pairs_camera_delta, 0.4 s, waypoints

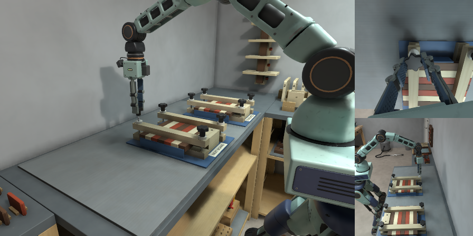R -159 -45 890, -1 95 32, 28 -31 91, 35. Base. Camera 401, 0 -95 -32

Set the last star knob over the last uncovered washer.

position x=+0 y=+7 z=+2 rotation rx=+0.3 ry=-0.6 rz=+0.4 grip=-34 | base forward=+0 left=+0 turn_left=+0.0
